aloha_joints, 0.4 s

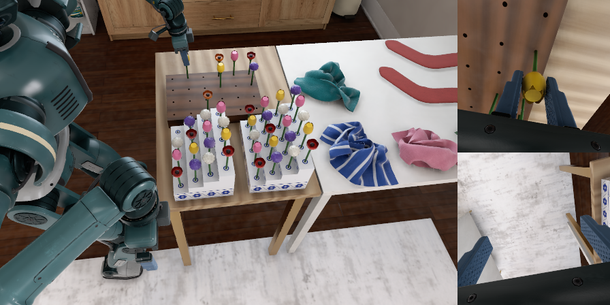R joints -8 98 26 125 -73 100 -141, 314 -363 318, 0 0 -100, 0 100 0, 110. L joints 90 78 -104 117 -102 71 -138, 398 357 138, 14 0 -99, -2 100 -1, 28. Torso joints 404. Base. Camera 418 -599 945, 9 55 -83, 99 -11 3
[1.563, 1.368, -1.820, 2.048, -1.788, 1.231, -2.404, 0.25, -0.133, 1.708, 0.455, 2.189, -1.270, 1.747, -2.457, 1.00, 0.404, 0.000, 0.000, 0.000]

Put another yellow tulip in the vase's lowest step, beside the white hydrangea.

[1.589, 1.379, -1.794, 2.061, -1.759, 1.275, -2.413, 0.16, -0.132, 1.708, 0.455, 2.189, -1.270, 1.748, -2.457, 1.00, 0.405, 0.000, 0.000, 0.000]
